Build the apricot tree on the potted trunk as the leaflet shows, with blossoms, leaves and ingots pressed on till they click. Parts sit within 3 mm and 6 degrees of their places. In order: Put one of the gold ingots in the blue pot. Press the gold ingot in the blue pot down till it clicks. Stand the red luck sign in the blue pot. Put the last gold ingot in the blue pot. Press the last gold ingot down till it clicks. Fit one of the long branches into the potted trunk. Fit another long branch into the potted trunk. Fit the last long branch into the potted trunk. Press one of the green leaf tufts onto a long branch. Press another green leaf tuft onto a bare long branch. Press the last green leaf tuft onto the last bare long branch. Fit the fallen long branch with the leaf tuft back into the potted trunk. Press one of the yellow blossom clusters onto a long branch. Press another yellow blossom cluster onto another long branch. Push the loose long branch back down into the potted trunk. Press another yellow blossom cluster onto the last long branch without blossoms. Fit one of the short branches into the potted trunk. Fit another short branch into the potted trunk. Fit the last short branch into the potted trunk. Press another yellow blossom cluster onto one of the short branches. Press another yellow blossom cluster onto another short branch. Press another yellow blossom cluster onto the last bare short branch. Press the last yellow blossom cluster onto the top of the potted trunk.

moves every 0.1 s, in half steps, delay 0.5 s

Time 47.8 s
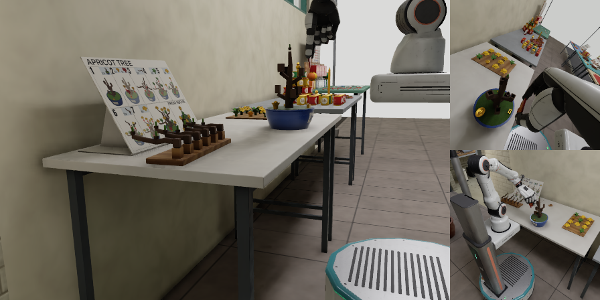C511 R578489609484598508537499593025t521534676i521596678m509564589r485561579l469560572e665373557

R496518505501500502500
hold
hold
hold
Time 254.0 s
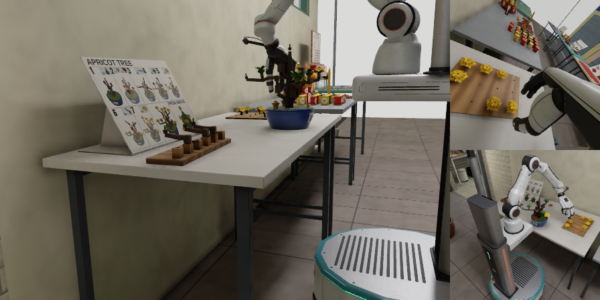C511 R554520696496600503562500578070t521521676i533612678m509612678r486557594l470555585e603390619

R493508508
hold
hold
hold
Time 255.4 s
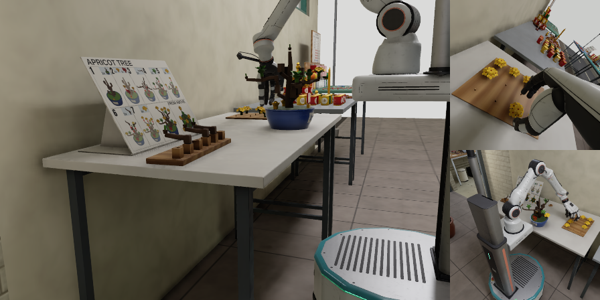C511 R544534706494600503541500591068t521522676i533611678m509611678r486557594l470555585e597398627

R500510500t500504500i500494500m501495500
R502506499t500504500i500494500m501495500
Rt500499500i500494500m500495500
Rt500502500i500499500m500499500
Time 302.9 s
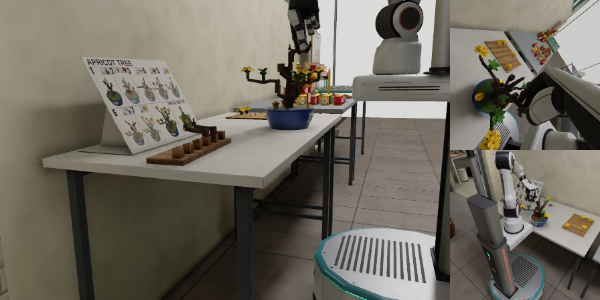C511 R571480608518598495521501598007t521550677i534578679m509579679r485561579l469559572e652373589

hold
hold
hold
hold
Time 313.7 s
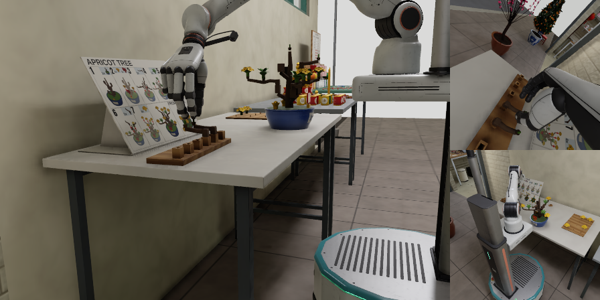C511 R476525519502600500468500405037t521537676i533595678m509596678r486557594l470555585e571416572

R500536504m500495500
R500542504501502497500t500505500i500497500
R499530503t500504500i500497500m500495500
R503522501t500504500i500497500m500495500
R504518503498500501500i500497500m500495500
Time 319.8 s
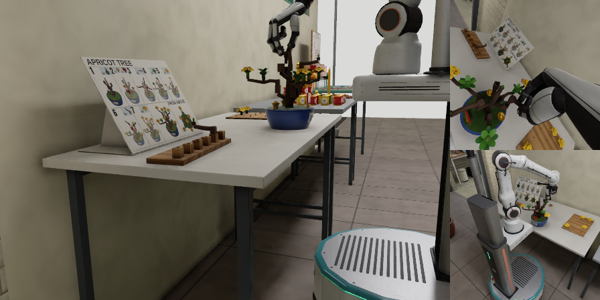C511 R558479645500600498401500484007t521552676i533581678m508580677r486561580l469559572e649372584

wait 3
R501504502500496500500
R502508503497492499500
R502514503
R501516502500498500500
R500510500
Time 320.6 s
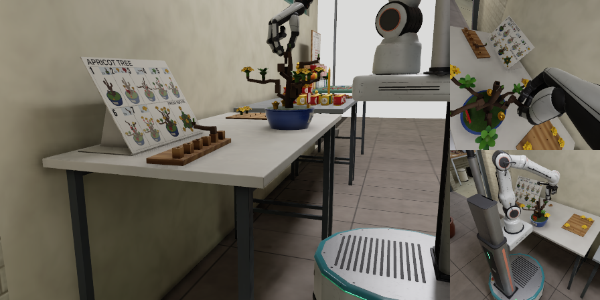C511 R558479645500600498401500484007t521552676i533581678m508580677r486561580l469559572e649372585

hold
R502500499
hold
hold
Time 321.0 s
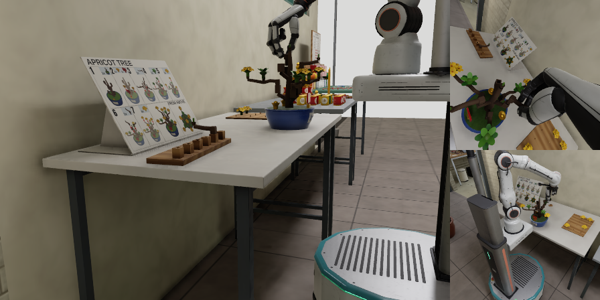C511 R558482646501600497402500481007t521552676i533581678m508580677r486561580l469559572e647372587

hold
R500502500
R500506500
R502510499503500501500
R502510499
R502510499
R500510500t501522492
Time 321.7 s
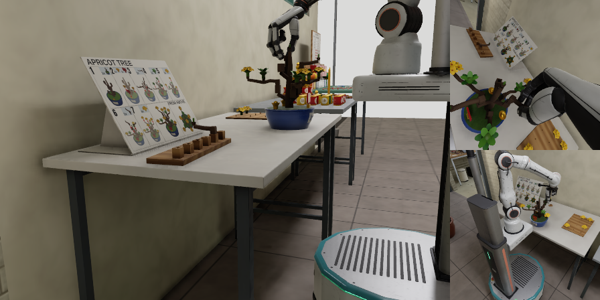C511 R558483645501600497402500481007t521552676i533581678m508580678r486561580l469559572e647372587

R500510500
R500510500497500499500
R501510502495500498500
R501506502496500500500
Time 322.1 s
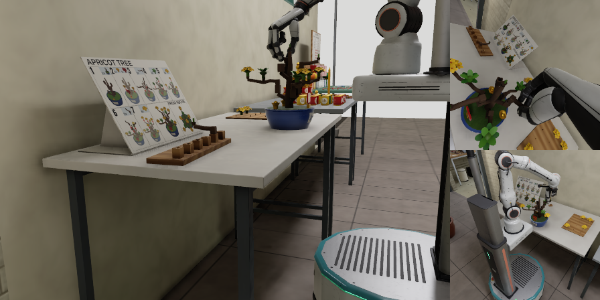C511 R558485645500600498402500481007t521552676i533581678m508580678r486561580l469559572e646372588

hold
hold
hold
Rt501519494i498490497m500490495
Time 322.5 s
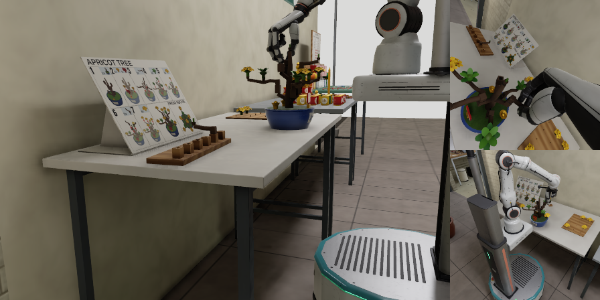C511 R558488645501600497402500481007t521552676i533581678m508580677r486561580l469559572e645372590

Rt500508498i499496499m500496498
Rt500499500i500501500m500501500
hold
Rt500499500i500502500m500502500
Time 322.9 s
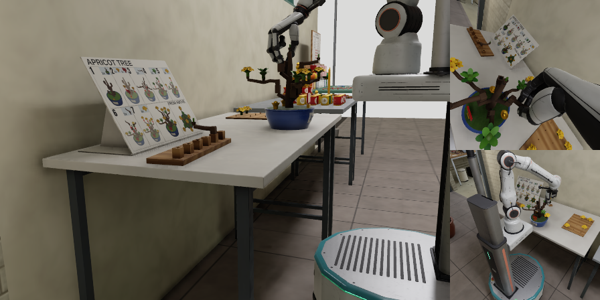C511 R558488645501600496402500481007t521552676i533581678m508580678r486561580l469559572e644372590

Rt500498500i500502500m500502500
Rt500497500i500504500m500504500
hold
Rm500503500r500499502l500498504
Rm500502500r500497509
Rr500499507l501498508
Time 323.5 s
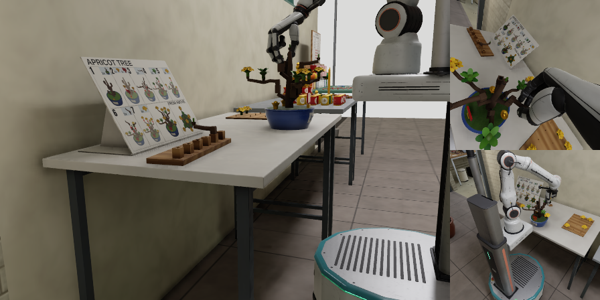C511 R558488645501600496402500481012t521549677i533583678m509582678r486561580l469559572e644372590

Rr500499504l501499506
Rr500500503
Rl500500502
Rr500500503l500500503
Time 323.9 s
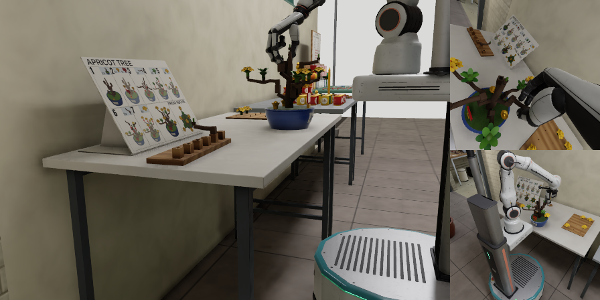C511 R558488645501600496402500481018t521547677i533587678m509586678r486559583l469557575e644372590

Rt500498500i501502500m500502500r500500503
R500486500t500492500i501507500m500507500
R500470500t501491500i500509500m500509500r500499502l501499501
R496460493499498498500r500499502
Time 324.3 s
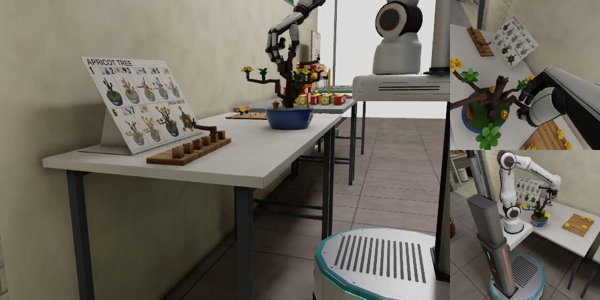C511 R558488645501600496402500481019t521547677i533587678m509587678r486558589l469556581e644372590

R487458485501494497500i500503500
R470460467503488494500t500499500
R452462444506482490500
R438470427508476489500
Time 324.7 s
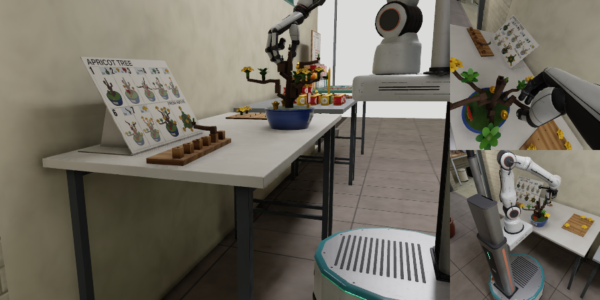C511 R558486645501600496402500481028t521542677i534591678m509591678r486558592l469556584e645372589

R433478418508474489500
R433492414508476489500
R435506413507476492500
R438516411505476493500
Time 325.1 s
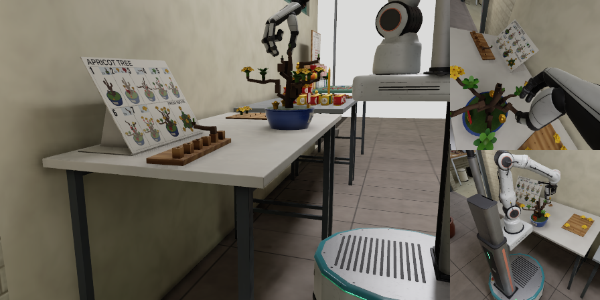C511 R553477640504600498403504474037t522537677i534596678m509596678r486557594l470555584e647372587

R443526411506478494500
R447530410506480494500
R450530411505482497500
R452530407505482497500
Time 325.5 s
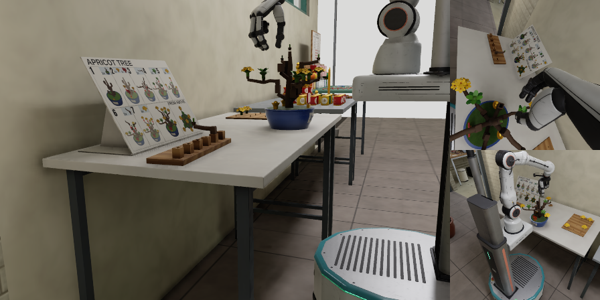C511 R539474622514599506411515458038t522537677i534596678m509596678r486557594l470555584e642372590

R456530405505482497500
R456532410505482497500
R455534408505482497500
R453540409507480496500
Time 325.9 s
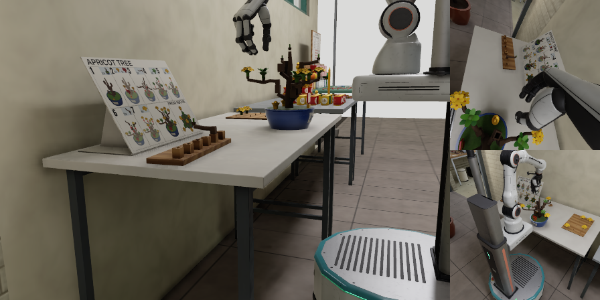C511 R527479603519597515420524445038t521537677i534596678m509596678r486557594l470555584e630374592

R454542411508480498500
R455546415506482499500
R456548417506482499500
R455552420506482499500
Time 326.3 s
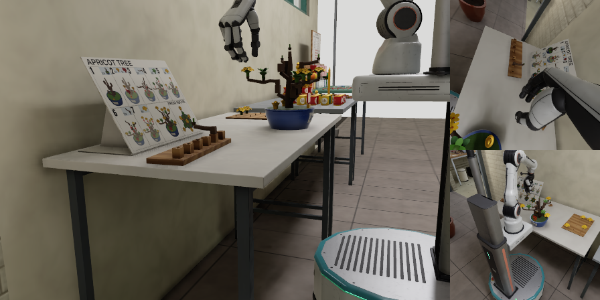C511 R516486582521595524430531436038t521537677i534596678m509596678r486557594l470555584e616377589

R454554423506480499500
R452558424506480499500
R452560424506482499500
R453560428507482501500
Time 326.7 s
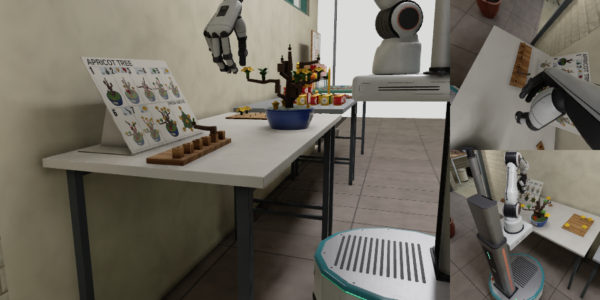C511 R505495563520592533441539429038t521537677i534596678m509596678r486557594l470555584e600385581

R452562431507480501500
R453562437507482501500
R455562445507484501500
R467550461503488501500
